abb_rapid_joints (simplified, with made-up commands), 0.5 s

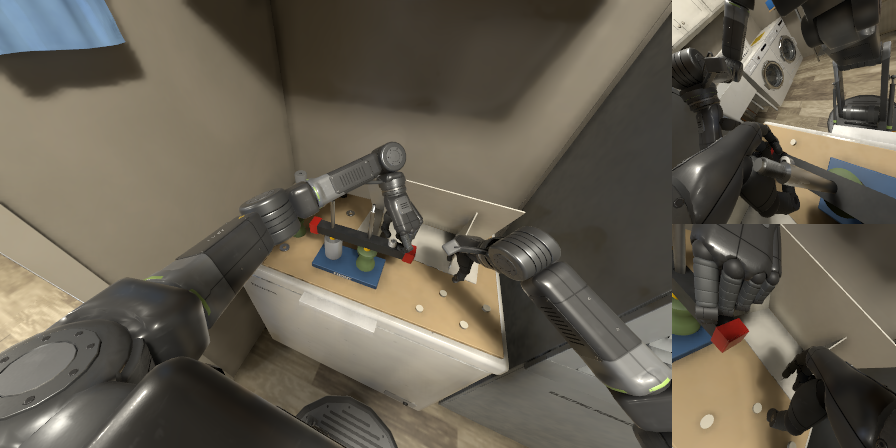R joints 48 33 -50 108 36 -82 38, 501 -112 993, 0 2 -100, 96 27 1, 32, tips 15 14 124, 15 79 125, 6 43 74, -10 40 66, -22 39 59. L joints 72 14 -62 58 100 -99 -87, 494 47 1021, 0 -1 -100, 65 76 0, 21, tips 17 -22 107, 17 -72 108, 6 -44 73, -10 -40 63, -22 -39 56. Torso joints 385. Base. Head 23 44. Camera 69 32 1481, 66 29 -70, 40 -92 0
T_ROB_R: MoveAbsJ [48.4,32.5,-49.9,107.6,36.5,-81.8,38.4], v10, fine, tool0;
T_ROB_R: g_MoveTo 31.9;
T_ROB_R: Set_thumb [15.1,14.2,124.4];
T_ROB_R: Set_index [15.0,78.9,125.3];
T_ROB_R: Set_middle [6.4,43.5,73.8];
T_ROB_R: Set_ring [-9.7,39.9,66.0];
T_ROB_R: Set_little [-21.7,39.4,59.4];
T_ROB_L: MoveAbsJ [72.4,14.0,-62.3,57.7,100.4,-99.1,-87.4], v10, fine, tool0;
T_ROB_L: g_MoveTo 21.0;
T_ROB_L: Set_thumb [16.8,-21.8,106.8];
T_ROB_L: Set_index [17.1,-71.9,107.5];
T_ROB_L: Set_middle [6.5,-43.7,72.5];
T_ROB_L: Set_ring [-9.9,-40.4,62.6];
T_ROB_L: Set_little [-21.8,-39.0,56.1];
Set_torso [385.0];
Set_base [0.0,0.0,0.0];
Set_head [23.5,44.0];

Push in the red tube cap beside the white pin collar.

T_ROB_R: MoveAbsJ [48.4,32.2,-49.8,107.5,36.6,-81.9,38.8], v10, fine, tool0;
T_ROB_R: g_MoveTo 32.3;
T_ROB_R: Set_thumb [15.3,14.1,124.4];
T_ROB_R: Set_index [15.1,78.6,125.3];
T_ROB_R: Set_middle [6.4,43.5,73.9];
T_ROB_R: Set_little [-21.6,39.4,59.6];
T_ROB_L: MoveAbsJ [72.4,16.6,-60.2,68.1,102.0,-99.6,-78.9], v100, fine, tool0;
T_ROB_L: g_MoveTo 21.4;
T_ROB_L: Set_thumb [16.5,-21.7,106.8];
T_ROB_L: Set_index [17.1,-72.0,107.5];
T_ROB_L: Set_middle [6.5,-43.8,73.9];
T_ROB_L: Set_ring [-9.9,-40.5,65.8];
T_ROB_L: Set_little [-20.7,-39.0,59.3];
Set_base [0.2,0.0,0.0];
